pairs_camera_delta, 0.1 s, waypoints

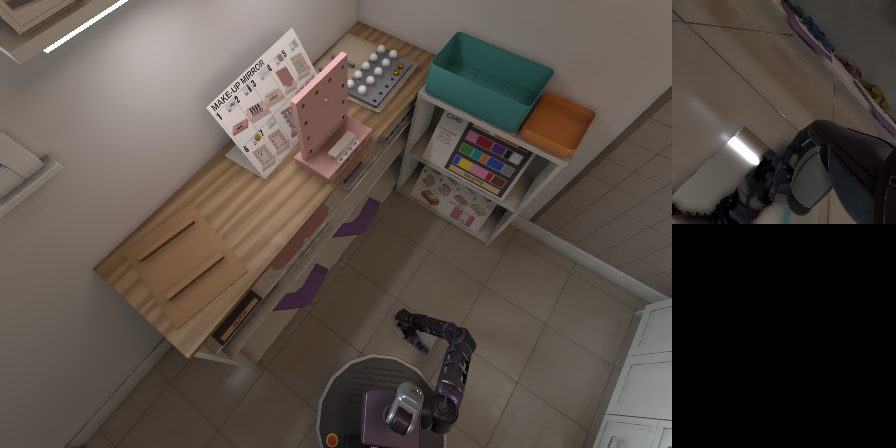R 331 499 1764, 9 46 88, -81 -49 34, 5, tips 14 26 89, 15 51 92, 5 37 54, -8 34 49, -18 34 44. Base. Camera 1817, -4 -43 -90

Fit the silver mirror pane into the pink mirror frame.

position x=-1 y=-1 z=-2 rotation rx=+0.0 ry=+0.0 rz=+0.1 grip=-5 thumb thumb_x=+1 thumb_y=+4 thumb_z=-1 index index_x=+1 index_y=-7 index_z=-3 middle middle_x=+0 middle_y=+1 middle_z=-1 ring ring_x=-1 ring_y=+1 ring_z=-1 little little_x=+0 little_y=+0 little_z=+0 | base forward=+0 left=+0 turn_left=+0.0
